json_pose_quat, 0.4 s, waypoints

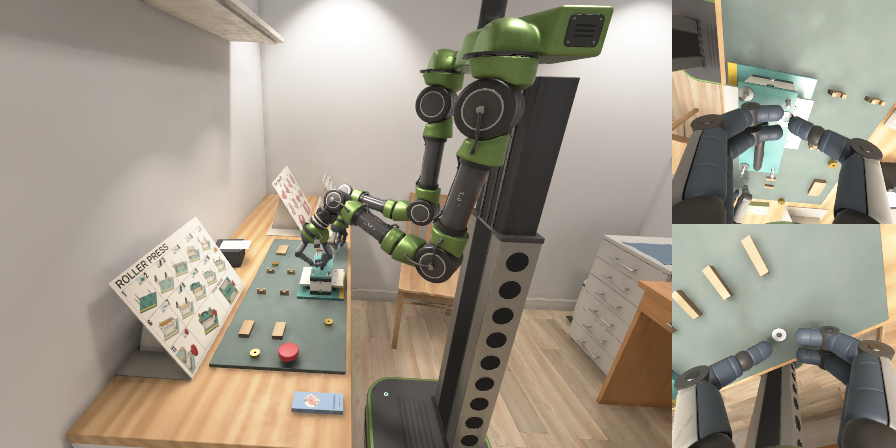R 403 -326 888, 0 0 -100, -38 -92 0, 22, tips 0 -20 130, 12 19 131, -12 19 131. L 469 6 979, 0 -1 -100, 100 9 0, 4, tips 0 13 129, 12 -9 131, -12 -8 131. Base. Camera 377 961 1510, 3 -93 -37, -100 -4 3
{"right": {"position": [0.403, -0.326, 0.888], "rotation": [0.000, 0.981, -0.196, 0.001], "gripper": 0.022, "thumb": [0.000, -0.020, 0.130], "index": [0.012, 0.019, 0.131], "middle": [-0.012, 0.019, 0.131]}, "left": {"position": [0.469, 0.006, 0.979], "rotation": [0.002, 0.674, 0.739, -0.002], "gripper": 0.004, "thumb": [0.000, 0.013, 0.129], "index": [0.012, -0.009, 0.131], "middle": [-0.012, -0.008, 0.131]}, "base": [0.000, 0.000, 0.000]}

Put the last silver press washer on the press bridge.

{"right": {"gripper": 0.023}, "left": {"position": [0.470, 0.014, 0.970], "rotation": [-0.001, 0.677, 0.736, 0.007], "gripper": 0.000, "thumb": [0.000, 0.009, 0.127], "index": [0.012, -0.007, 0.130], "middle": [-0.012, -0.006, 0.130]}}
